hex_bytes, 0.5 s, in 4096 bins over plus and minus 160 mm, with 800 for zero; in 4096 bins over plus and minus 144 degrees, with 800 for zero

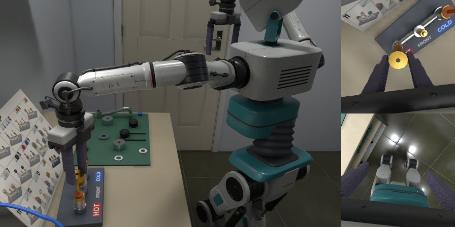R 243 323 1299, 0 100 0, 86 0 51, 128. L -229 530 654, 0 100 0, 34 0 94, 41. Base. Camera 685, 3 45 89, 100 -6 0

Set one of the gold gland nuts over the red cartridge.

8008008008008008000008197FB8F4800800800BAE800800800
